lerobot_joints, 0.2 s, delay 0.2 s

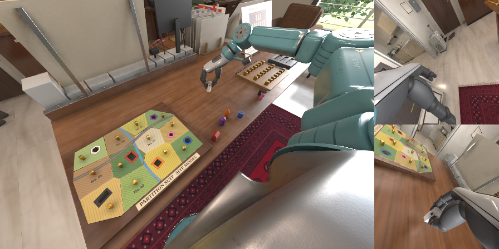R joints 126 77 -118 79 129 -62 -62, 540 -465 81, 0 1 -100, 62 79 1, 10, tips 14 34 124, 25 62 126, 6 57 125. L joints 119 145 -35 119 105 -113 13, 95 539 309, 0 0 -100, -78 -63 0, 96, tips 15 12 123, 21 -106 124, 4 -106 125. Torso joints 153. Base. Head -39 52. Camera 199 -48 437, 48 -39 -78, -63 -78 0
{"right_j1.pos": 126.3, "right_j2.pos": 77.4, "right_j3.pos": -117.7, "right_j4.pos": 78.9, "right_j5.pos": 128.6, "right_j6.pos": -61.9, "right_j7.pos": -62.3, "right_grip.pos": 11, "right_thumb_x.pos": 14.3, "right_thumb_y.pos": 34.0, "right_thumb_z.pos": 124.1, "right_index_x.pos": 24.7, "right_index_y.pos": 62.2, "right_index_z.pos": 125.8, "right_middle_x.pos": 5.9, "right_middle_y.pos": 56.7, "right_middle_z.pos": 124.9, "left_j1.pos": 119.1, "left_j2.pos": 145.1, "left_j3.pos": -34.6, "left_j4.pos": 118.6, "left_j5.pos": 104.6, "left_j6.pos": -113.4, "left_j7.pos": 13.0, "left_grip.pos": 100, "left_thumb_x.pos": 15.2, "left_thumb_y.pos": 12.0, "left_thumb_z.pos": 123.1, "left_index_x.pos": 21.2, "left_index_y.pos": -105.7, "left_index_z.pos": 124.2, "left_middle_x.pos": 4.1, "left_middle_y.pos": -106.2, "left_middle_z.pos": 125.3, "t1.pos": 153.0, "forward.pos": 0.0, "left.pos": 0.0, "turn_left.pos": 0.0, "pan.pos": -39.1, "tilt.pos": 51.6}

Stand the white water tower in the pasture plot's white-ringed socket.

{"right_j1.pos": 132.1, "right_j2.pos": 72.4, "right_j3.pos": -118.9, "right_j4.pos": 95.6, "right_j5.pos": 121.5, "right_j6.pos": -55.2, "right_j7.pos": -41.3, "right_grip.pos": 0, "right_thumb_x.pos": 17.4, "right_thumb_y.pos": 49.6, "right_thumb_z.pos": 119.6, "right_index_x.pos": 22.7, "right_index_y.pos": 52.7, "right_index_z.pos": 122.8, "right_middle_x.pos": 5.5, "right_middle_y.pos": 52.0, "right_middle_z.pos": 123.2, "left_j1.pos": 119.2, "left_j2.pos": 145.1, "left_j3.pos": -34.7, "left_j4.pos": 118.7, "left_j5.pos": 104.5, "left_j6.pos": -113.3, "left_j7.pos": 13.0, "left_grip.pos": 100, "left_thumb_x.pos": 15.2, "left_thumb_y.pos": 12.0, "left_thumb_z.pos": 123.1, "left_index_x.pos": 21.2, "left_index_y.pos": -105.7, "left_index_z.pos": 124.2, "left_middle_x.pos": 4.1, "left_middle_y.pos": -106.2, "left_middle_z.pos": 125.3, "t1.pos": 153.4, "forward.pos": 0.0, "left.pos": 0.2, "turn_left.pos": 0.0, "pan.pos": -39.1, "tilt.pos": 51.6}
